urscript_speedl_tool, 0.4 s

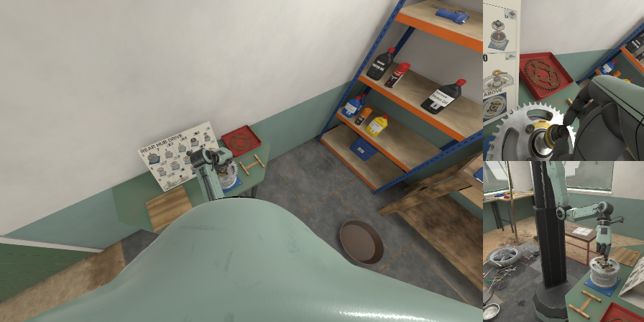R -105 796 475, 1 100 -1, 57 0 82, 13, tips 22 33 128, 23 77 130, 8 54 76, -14 51 68. Base. Head -3 58. Camera 992, 0 85 53, 100 0 0

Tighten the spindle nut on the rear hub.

speedl(in_tool([0.002, 0.004, 0.000, -0.01, 0.01, -1.26]), a=5)
rq_move(226)
set_thumb([0.000, 0.002, 0.003])
set_index([0.002, 0.002, 0.000])
set_middle([0.000, 0.000, 0.022])
set_ring([0.000, -0.007, 0.024])
set_base([0.000, 0.000, 0.000])
set_head([0.00, 0.00])
